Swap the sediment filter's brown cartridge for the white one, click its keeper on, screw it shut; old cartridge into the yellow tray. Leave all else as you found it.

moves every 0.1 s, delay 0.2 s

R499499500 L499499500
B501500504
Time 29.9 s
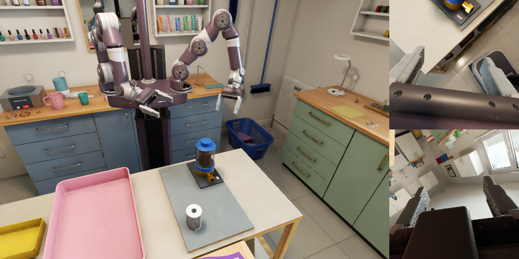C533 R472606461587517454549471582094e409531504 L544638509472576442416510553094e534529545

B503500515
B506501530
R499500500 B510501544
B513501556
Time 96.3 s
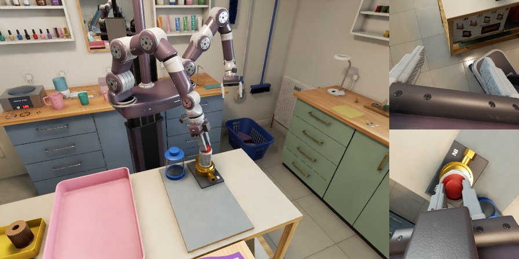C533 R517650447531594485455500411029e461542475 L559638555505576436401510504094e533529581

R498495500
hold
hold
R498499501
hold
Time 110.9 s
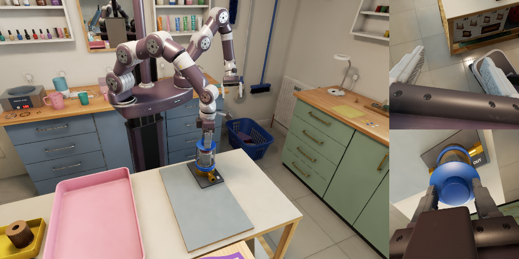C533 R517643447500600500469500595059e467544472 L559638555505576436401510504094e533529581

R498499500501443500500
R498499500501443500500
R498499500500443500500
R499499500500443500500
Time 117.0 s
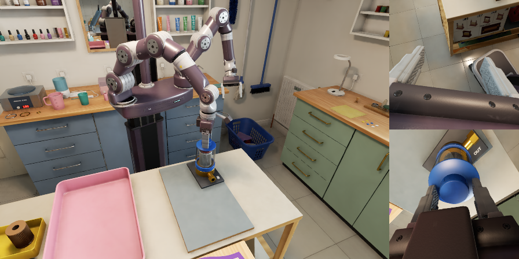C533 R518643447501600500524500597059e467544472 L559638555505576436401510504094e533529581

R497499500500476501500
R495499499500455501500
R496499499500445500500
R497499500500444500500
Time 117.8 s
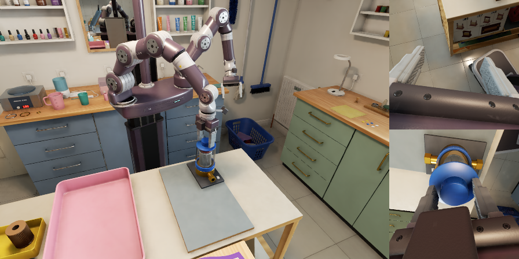C533 R517643447500600500420501561059e467544472 L559638555505576436401510504094e533529581

R498500500500443500500
R498500500500443500500
R498499500500443500500
R499499500500444500500
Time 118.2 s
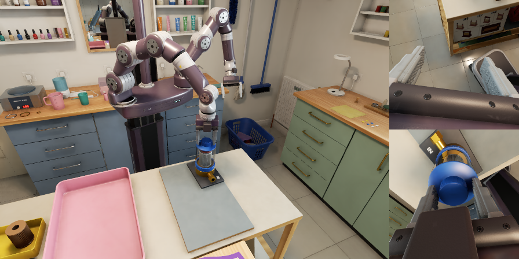C533 R517643447500600500402500482059e467544472 L559638555505576436401510504094e533529581

R499499500500444500500
R499499500500443500500
R498499500500443500500
R498499500500447500500
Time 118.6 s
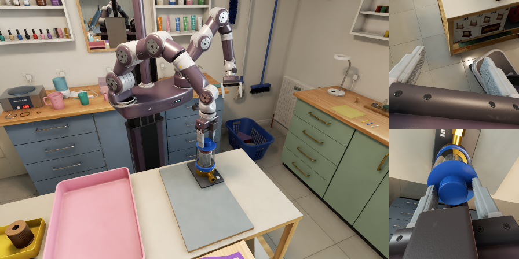C533 R517643447500600500447500415059e467544472 L559638555505576436401510504094e533529581

R498499500500466500500
R499499500500487500500
hold
hold
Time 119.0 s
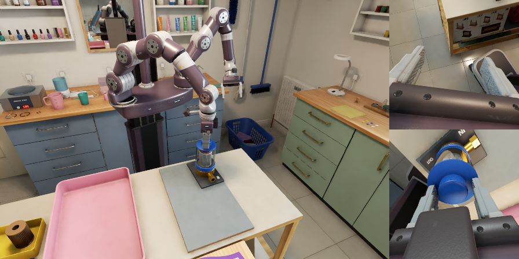C533 R517643447500600500495500400059e467544472 L559638555505576436401510504094e533529581

R498499501500500500460
R498499501500500500460
R498499499500500500460
R498499499500500500490
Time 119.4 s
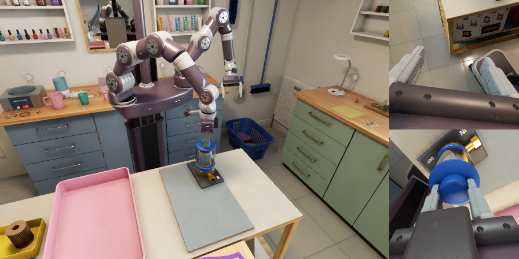C533 R517643448500600500495500400044e467544472 L559638555505576436401510504094e533529581

R498499499500504500490
R498499499500523500490
R498499499500543500500
R498499499500553500500
R498499499499556500500
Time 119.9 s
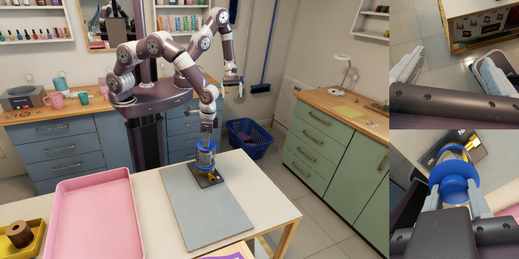C533 R517643448500600500482500402044e467544472 L559638555505576436401510504094e533529581

R498499498499556500500
R498499498499556500500
R498499498499556500500
R497499498499556500500
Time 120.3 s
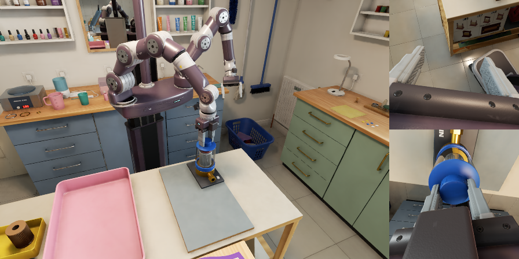C533 R517643448500600501413501451044e467544472 L559638555505576436401510504094e533529581

R497499498499556500500
R497499498499556500500
R497499498499556500500
R496499498499556500500
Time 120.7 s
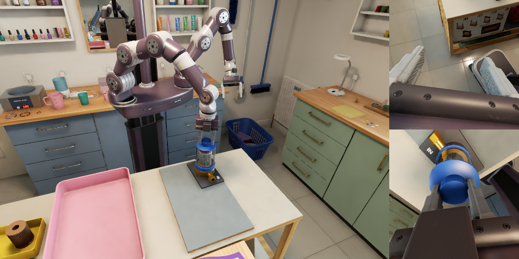C533 R517643448501600501402501520044e467544472 L559638555505576436401510504094e533529581

R496499498500556501500
R496499498500554501500
R496499498500542501500
R496499499500528501500
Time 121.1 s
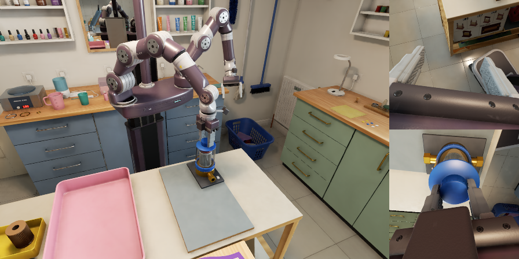C533 R517643448501600500455500589044e467544472 L559638555505576436401510504094e533529581

R496499499500518501500
R496499499500512501500
R496499499500510501500
R496499499500508501500
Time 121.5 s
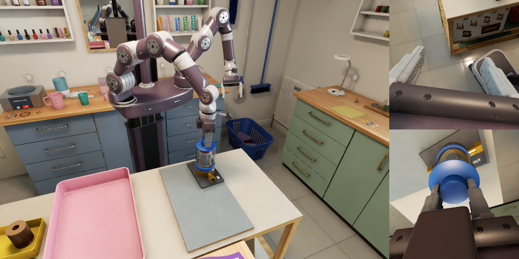C533 R517643448501600500490500600044e467544472 L559638555505576436401510504094e533529581

R496499499500505501500
hold
hold
R498499500500500500500
hold
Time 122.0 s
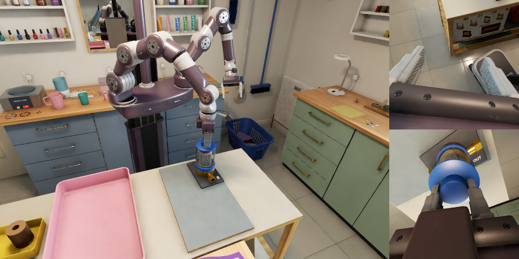C533 R517643447501600500495500600044e467544472 L559638555505576436401510504094e533529581

hold
hold
R499499500
hold
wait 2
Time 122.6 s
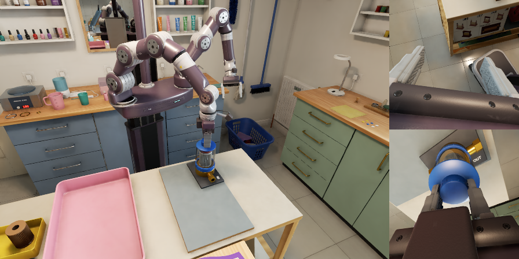C533 R517643448501600500495500600044e467544472 L559638555505576436401510504094e533529581

R498499500500500500536
hold
hold
hold
R498497500
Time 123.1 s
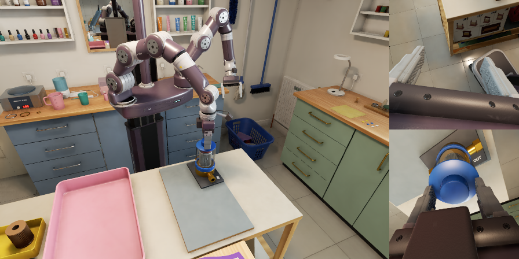C533 R517643447501600500495500600080e467544472 L559638555505576436401510504094e533529581

R497487500499497500500
R494478498497492501500
R486473495492488502500
R476473491487488503500
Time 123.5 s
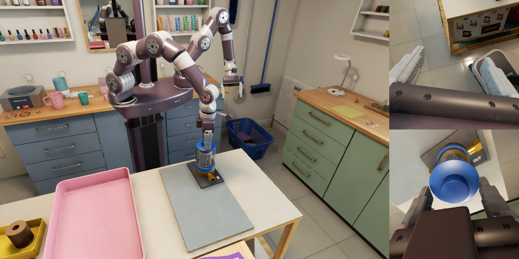C533 R517640447501600499492501600080e465541473 L559638555505576436401510504094e533529581

R463474488486491504500
R454475486487494505500
R450477485490495505500
R453481486492496506500
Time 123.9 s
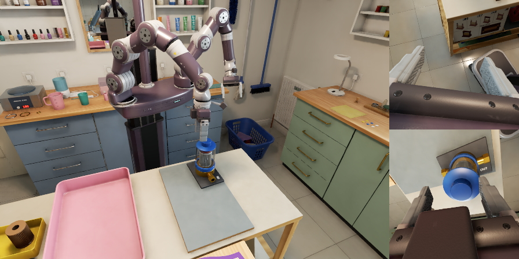C533 R506629443498598482477517596080e454531479 L559638555505576436401509504094e533529581

R463486489494500505500
R474491492496503503500
R487496496
hold
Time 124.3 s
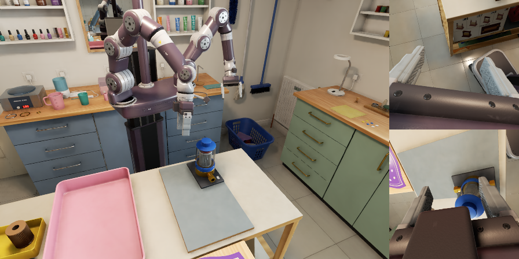C533 R489622438493596471473526593080e444525482 L559638555505576436401510504094e533529581

R498500499500501501500
hold
hold
hold
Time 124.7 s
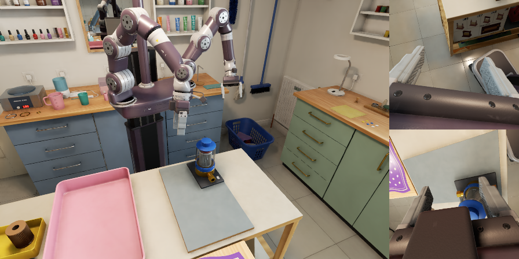C533 R487622437491595471474526593080e444525482 L559638555505576436401510504094e533529581

hold
hold
hold
hold
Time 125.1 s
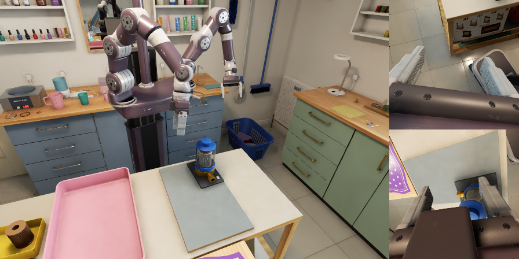C533 R487622437491595471474526593080e444525482 L559638555505576436401510504094e533529581

hold
hold
hold
hold
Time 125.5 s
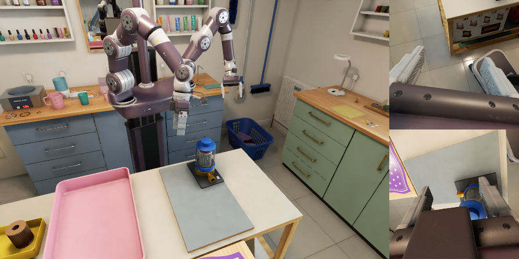C533 R487622437491595471474526593080e444525482 L559638555505576436401510504094e533529581

done
